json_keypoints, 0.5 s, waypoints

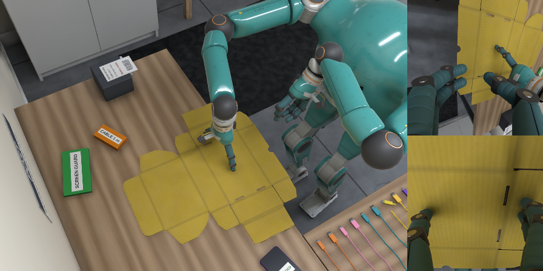R 562 -81 16, -1 0 -100, -10 -100 0, 126, tips 0 -75 146, 12 75 146, -12 75 146. L 397 -1 164, 46 -5 -89, 88 -10 46, 25, tips 0 21 145, 12 -20 146, -12 -20 146. Base. Camera 1044 441 1199, -33 -43 -84, -81 59 2
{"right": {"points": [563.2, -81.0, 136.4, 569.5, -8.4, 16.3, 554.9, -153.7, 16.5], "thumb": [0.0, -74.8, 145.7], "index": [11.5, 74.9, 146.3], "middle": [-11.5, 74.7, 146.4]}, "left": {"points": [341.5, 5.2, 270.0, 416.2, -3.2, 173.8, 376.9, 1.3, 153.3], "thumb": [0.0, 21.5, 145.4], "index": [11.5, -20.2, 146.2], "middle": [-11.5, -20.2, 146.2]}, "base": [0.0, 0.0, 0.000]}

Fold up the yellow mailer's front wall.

{"right": {"points": [565.5, -81.1, 131.4, 570.6, -13.5, 11.0, 557.1, -150.2, 11.9], "thumb": [0.0, -71.5, 147.0], "index": [11.5, 70.7, 148.0], "middle": [-11.5, 72.6, 147.4]}, "left": {"points": [344.1, 5.0, 269.2, 418.5, -3.4, 172.8, 378.9, 1.1, 152.2], "thumb": [0.0, 21.7, 144.9], "index": [11.5, -20.5, 146.3], "middle": [-11.5, -20.5, 146.3]}, "base": [2.5, 0.2, 0.000]}
